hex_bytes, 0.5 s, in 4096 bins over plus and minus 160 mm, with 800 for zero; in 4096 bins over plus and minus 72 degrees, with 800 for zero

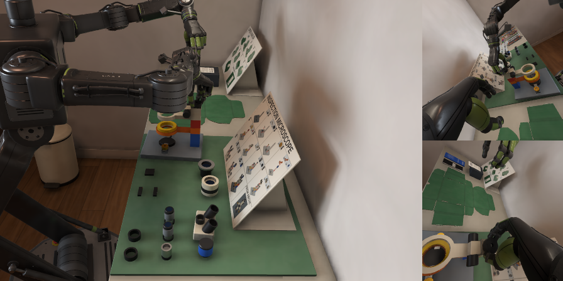R -20 563 1131, 0 100 -1, 52 1 85, 28, tips 16 25 124, 24 68 125, 7 69 125, -10 40 60, -21 39 54. L -49 465 1367, 7 98 -17, -38 18 91, 51, tips 15 -14 124, 24 -80 125, 6 -80 125, -10 -41 66, -21 -39 59. Base. Camera 778, 3 54 84, 100 -6 0

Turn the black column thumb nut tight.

8018067FF803807E41DC77FD80E7FC8008008008008008008028107E47FA8107E3800800800800800800787800800800800800800800800800800800800800800800800800800
